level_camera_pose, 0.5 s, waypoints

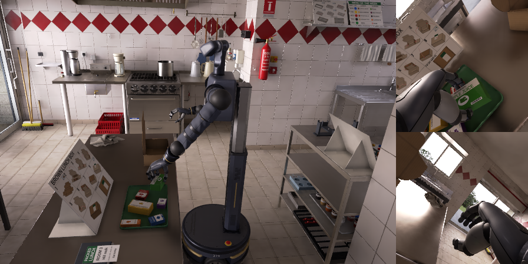R -164 738 2045, -66 74 -8, -74 -67 -10, 35, tips 15 22 124, 21 73 125, 4 72 125, -13 73 122, -28 75 109. L -176 771 1226, 0 100 0, 98 0 -18, 48, tips 15 -16 124, 24 -79 126, 7 -79 125, -10 -43 56, -22 -42 51. Base. Camera 1740, 1 38 93, 100 -3 0
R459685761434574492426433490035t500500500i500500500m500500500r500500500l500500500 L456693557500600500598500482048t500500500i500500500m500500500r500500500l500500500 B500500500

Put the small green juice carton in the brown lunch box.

R459685761434574492426433490036m500500499 L451682599498600498573500432033t501489499i499506500m500504499l501501501
